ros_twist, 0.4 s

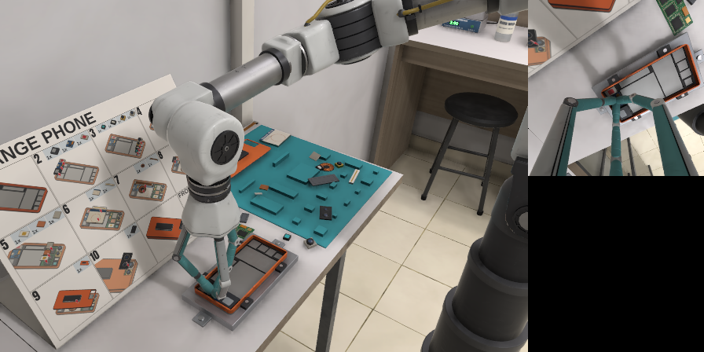R 397 265 28, 0 0 -100, -89 -46 0, 0, tips 0 -5 196, 4 2 196, -4 2 196. Base. Camera 50 680 626, 43 -70 -56, -84 -54 3

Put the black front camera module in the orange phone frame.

twist: {linear: {x: 0.002, y: 0.000, z: 0.116}, angular: {x: 0.00, y: 0.00, z: 0.00}}
gripper: {position: 0.000}
thumb: {thumb_x: 0.000, thumb_y: -0.052, thumb_z: 0.022}
index: {index_x: 0.063, index_y: 0.037, index_z: 0.033}
middle: {middle_x: -0.063, middle_y: 0.037, middle_z: 0.033}
cmd_vel: {linear: {x: 0.001, y: 0.001}, angular: {z: 0.000}}
